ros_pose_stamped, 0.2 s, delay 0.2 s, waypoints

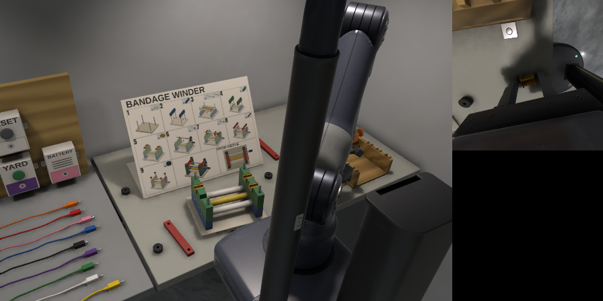R 269 -277 15, 0 0 -100, -98 -21 0, 44. Base. Camera -409 462 851, 71 -39 -59, -46 -89 4
pose: {position: {x: 0.2690, y: -0.2773, z: 0.0147}, orientation: {x: -0.778, y: 0.628, z: -0.001, w: 0.001}}
gripper: {position: 0.0435}
base: {forward: 0.0000, left: 0.0000, turn_left: 0.000}

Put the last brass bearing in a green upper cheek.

pose: {position: {x: 0.2687, y: -0.2770, z: 0.0151}, orientation: {x: -0.778, y: 0.628, z: -0.001, w: 0.001}}
gripper: {position: 0.0054}
base: {forward: 0.0004, left: 0.0002, turn_left: 0.000}
